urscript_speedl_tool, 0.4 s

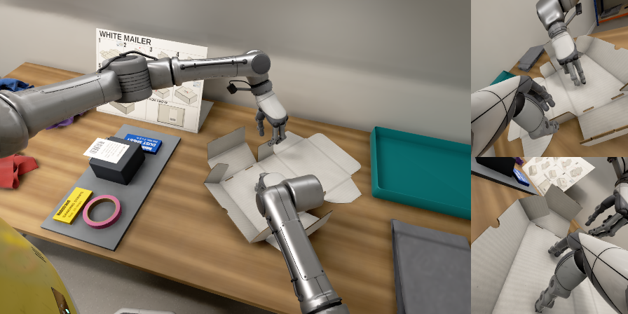R 116 737 461, 1 100 2, -33 -2 94, 100, tips 9 -6 134, 25 109 136, 4 111 134, -11 44 69. L 120 654 655, -2 100 2, -68 -3 73, 30, tips 15 -28 134, 26 -74 135, 7 -74 135, -11 -43 71. Base. Camera 754, 2 76 65, 100 -3 0

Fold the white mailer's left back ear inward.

speedl(in_tool([0.001, 0.001, -0.001, 0.00, 0.00, 0.00]), a=5) # right
rq_move(8) # right
set_thumb([0.000, 0.000, 0.000]) # right
set_index([0.000, 0.000, 0.000]) # right
set_middle([0.000, 0.000, 0.000]) # right
set_ring([0.000, 0.000, 0.000]) # right
speedl(in_tool([-0.019, -0.008, 0.043, 0.01, -0.02, 0.07]), a=5) # left
rq_move(182) # left
set_thumb([0.000, 0.000, 0.000]) # left
set_index([0.000, 0.000, 0.000]) # left
set_middle([0.000, 0.000, 0.000]) # left
set_ring([0.000, 0.000, 0.000]) # left
set_base([0.000, 0.000, 0.000])
